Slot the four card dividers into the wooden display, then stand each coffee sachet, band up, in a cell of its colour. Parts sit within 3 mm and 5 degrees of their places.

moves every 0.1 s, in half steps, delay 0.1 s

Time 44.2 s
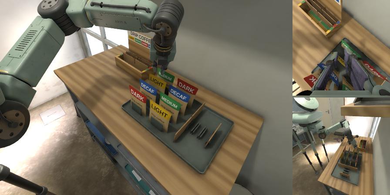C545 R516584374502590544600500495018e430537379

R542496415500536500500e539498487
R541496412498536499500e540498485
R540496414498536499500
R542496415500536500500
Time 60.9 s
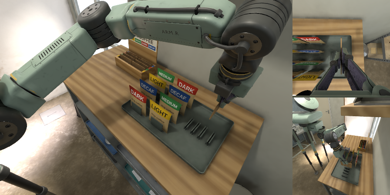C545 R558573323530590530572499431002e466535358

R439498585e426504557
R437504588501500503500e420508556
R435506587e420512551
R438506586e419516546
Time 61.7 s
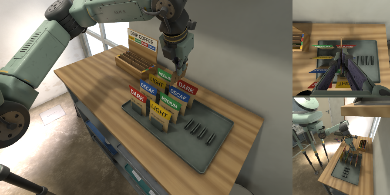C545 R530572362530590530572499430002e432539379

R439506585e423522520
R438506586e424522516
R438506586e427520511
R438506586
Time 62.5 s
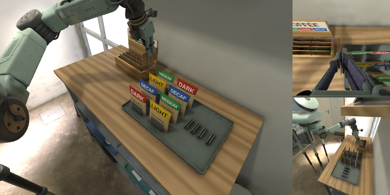C545 R503574399530590530571499430002e400550386

R439506585e451518495
R442512584e456522496
R446518582e464522496
R455526571e475522498
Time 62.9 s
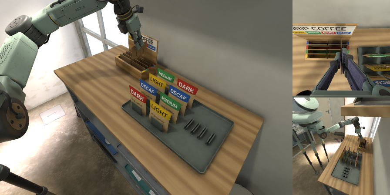C545 R490576417531590530571500429002e389554385

R470534559500500500500e479526499
R484542544e490524501
R494548532
R501540517
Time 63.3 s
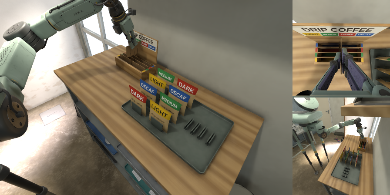C545 R483582429530591530570499429002e385560384

R504526509
R503512502
hold
hold
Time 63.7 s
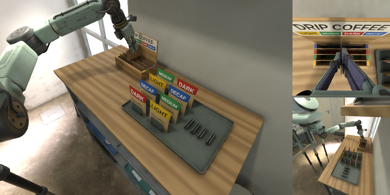C545 R483589433530590530571500429002e385563385

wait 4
R502508501
R504516500
R504522500
R502518501
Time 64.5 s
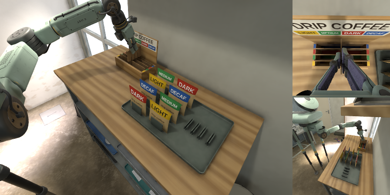C545 R484591433530590530571500429002e385564385

R500512500
R499506502
R498504503
R498504503
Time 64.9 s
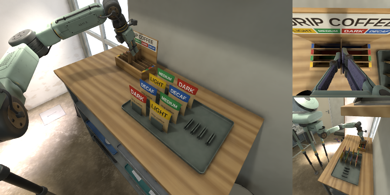C545 R484594433530590530571500429002e385566385

R498504499
R499504497
R501504498
R503502502
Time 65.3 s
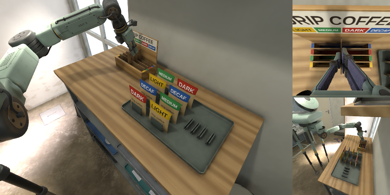C545 R484595433530590530571500429002e384566385

hold
hold
R500500500
hold
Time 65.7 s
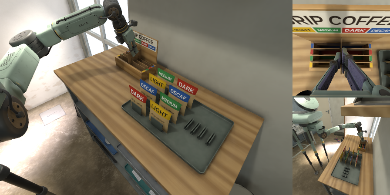C545 R484595433530591529571500429002e385566385

hold
R500510500
R500520500
R500528500
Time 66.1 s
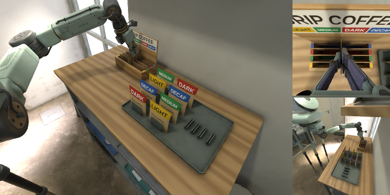C545 R484595433530591530571500429002e384567385

R500526500e494508498
R500522500
R500516500500500500510
R500510500500500500503
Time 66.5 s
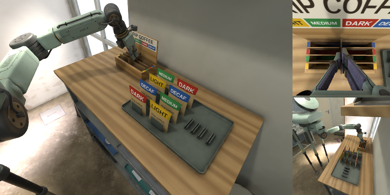C545 R484601433530590530571500429002e383569385

R498500499
R495480497
R493460493
R492434483499498502500
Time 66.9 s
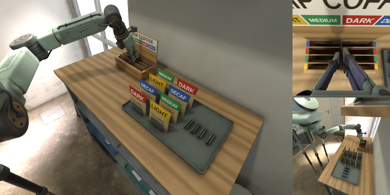C545 R484600433530590530571500429008e383569385

R495420471496492502514e510448499
R512440455492480505500e525448502
R528470444490470505500e543458506
R537492441487466506500e548468507
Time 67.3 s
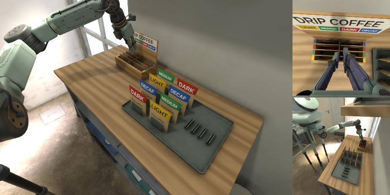C545 R483587429528591530574499433011e385560385

R536496443485464505500
R535498441483464504500
R537496441485464502500
R538496439486466500500
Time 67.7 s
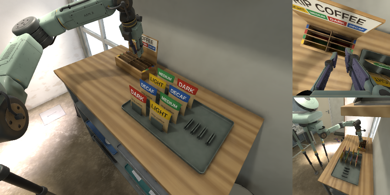C545 R491585414516595526590496456022e396555386

R538496439486466500500e549484500
R537496441486466500500e549480498
R539496442484464499500e546470494
R537498441485464498500e537464490
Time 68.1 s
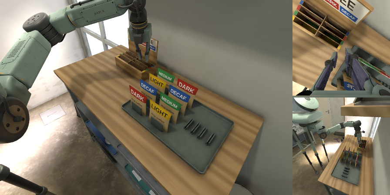C545 R499584401510598519598493481022e407551386

R538496439486466496500e531472491
R537496441486468496500e536488495
R536496443486466496500e535496496
R539498439485466493500e533498497
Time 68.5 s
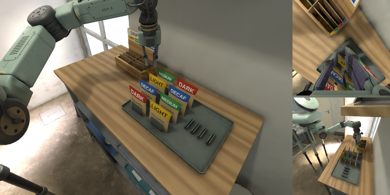C545 R506584390509599512599491504022e415546385

R539496442486466491500
R540496440486466491500
R540496440488466493500
R537496441489466491500e523494493
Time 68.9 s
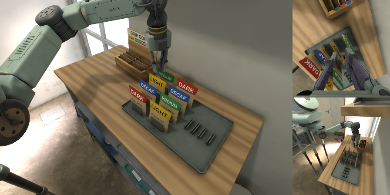C545 R516583376512599504593488534022e422545384

R537496441489466488500e524504496
R539496442490468489500e525510497
R537498445490468489500e524504496
R534496450492472490500
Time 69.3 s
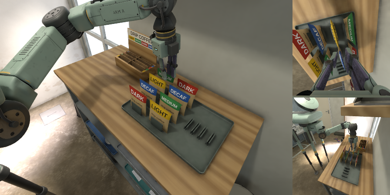C545 R524582363518598500581485556022e428546383

R525496461494478491500
R517498473497486493500
R512500484498490496500
R505500492
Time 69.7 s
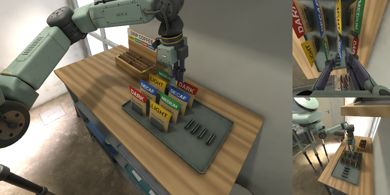C545 R530581355525597499569483570022e431545382

hold
R500500500
hold
hold
hold
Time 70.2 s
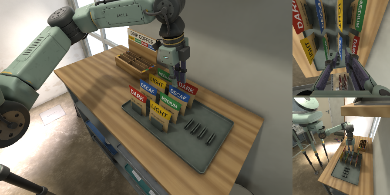C545 R530581354525597499568483571022e432545381

R504516500
R509532501
R512546500e504518505
R513548499e505516503
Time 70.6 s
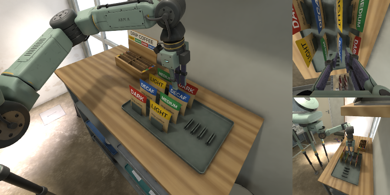C545 R532586354525597499568483571022e433547382

R510538499501500498500
R507526500
R502512501
R500504500
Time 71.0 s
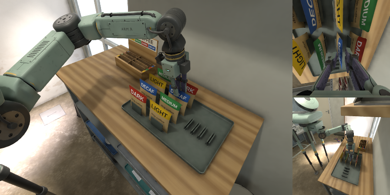C545 R534593354526597500568482571022e434550382

hold
R500500500500500500486
hold
hold
hold
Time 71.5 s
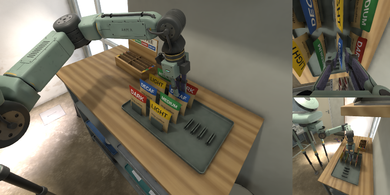C545 R534593354526597500568482571017e434550383

hold
hold
hold
hold
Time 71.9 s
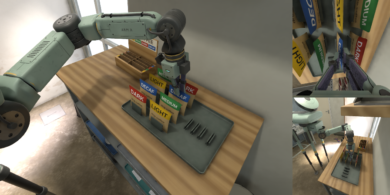C545 R534593354526597500568482571008e434550383

R500484500
R500462500
R500436500
R500416500e507458485
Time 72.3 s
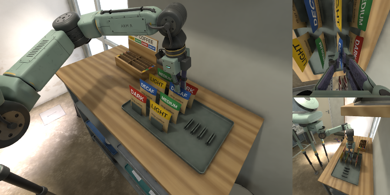C545 R533588354526597500568482571007e434549382

R500404500e507450481
R500398500e509448478
R497396508e507452478
R491404522e499460483
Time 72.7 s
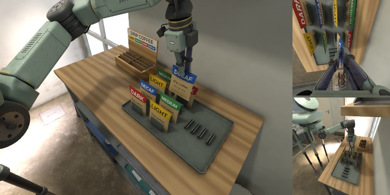C545 R533567354526597500568482571007e436539378

R478426550e485474493
R467456574e468492506
R458484592e457506515
R456504595500502500500e452516519
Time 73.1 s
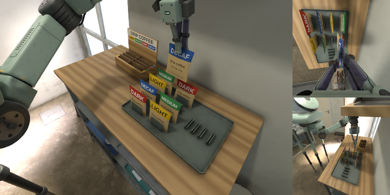C545 R528553366526597499568482571007e433534377

R458518596e454522521
R459524595e458524518
R457526594e459526517
R458526592503500499500e463524514
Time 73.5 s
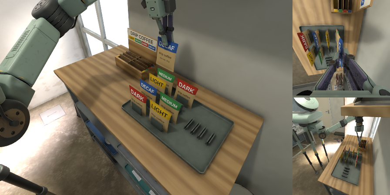C545 R519557386526597499568482571007e423538381

R458524592e466522512
R458524592e475520510
R459524590500502500500e479518508
R458526592e481518507
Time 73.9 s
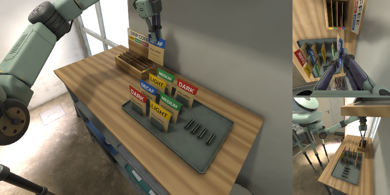C545 R510562406526596500569481570007e416543384

R459528590e489518507
R463528585e488518504
R470530571e491516504
R479530553
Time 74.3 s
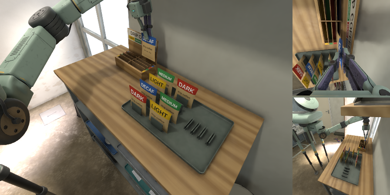C545 R502568424527596499569482570007e414547385

R489526533
R495518516503500499500
R500510504
hold
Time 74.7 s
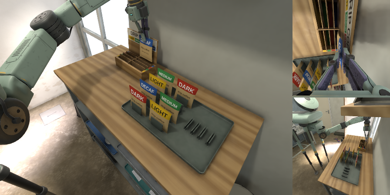C545 R499573431527596500569481570007e413550386

hold
hold
hold
R500518500
R501536503
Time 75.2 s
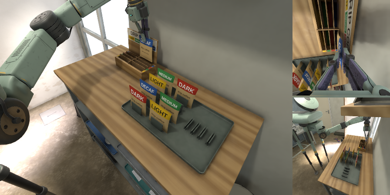C545 R499573431527596500569481570007e413550386

R501550503
R501554503
R500554500e485524505
R500548500
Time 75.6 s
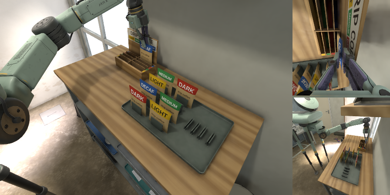C545 R499583431527596500569481570007e411556387

R500532500
R500522500
R500510500
R500502500500500500504
